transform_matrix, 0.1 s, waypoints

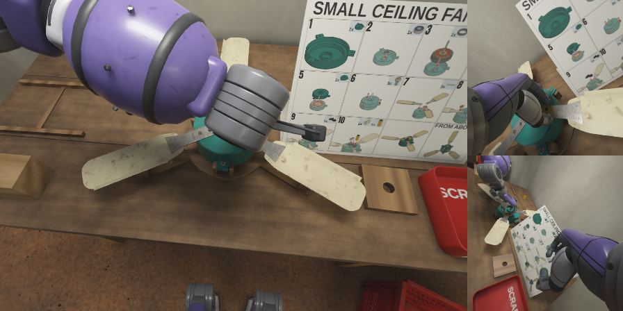R 364 -416 323, 0 -1 -100, 74 67 0, 16, tips 17 25 106, 17 69 108, 6 44 74, -10 40 66. L 417 -6 95, 0 0 -100, -100 -2 0, 21, tips 15 -29 124, 24 -65 125, 6 -65 125, -10 -40 66. Base. Head 6 61. Camera 159 6 470, 48 5 -88, 10 -100 0
right matrix: -0.673 0.740 0.003 0.364 0.740 0.673 -0.005 -0.416 -0.006 -0.001 -1.000 0.323; gripper: 0.016; thumb: 0.017 0.025 0.106; index: 0.017 0.069 0.108; middle: 0.006 0.044 0.074; ring: -0.010 0.040 0.066
left matrix: 0.019 -1.000 0.002 0.417 -1.000 -0.019 -0.002 -0.006 0.002 -0.002 -1.000 0.095; gripper: 0.021; thumb: 0.015 -0.029 0.124; index: 0.024 -0.065 0.125; middle: 0.006 -0.065 0.125; ring: -0.010 -0.040 0.066
base: 0.000 0.000 0.000
head: 0.097 1.070

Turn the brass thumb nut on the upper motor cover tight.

right matrix: -0.682 0.732 0.001 0.364 0.732 0.682 0.000 -0.415 0.000 0.001 -1.000 0.323; thumb: 0.018 0.024 0.107; index: 0.017 0.070 0.108; middle: 0.006 0.044 0.073
left matrix: -0.393 -0.919 0.002 0.417 -0.919 0.393 0.005 -0.005 -0.005 0.000 -1.000 0.095; gripper: 0.003; thumb: 0.017 -0.044 0.120; index: 0.023 -0.058 0.124; middle: 0.006 -0.059 0.123; ring: -0.010 -0.040 0.062
head: 0.113 1.061
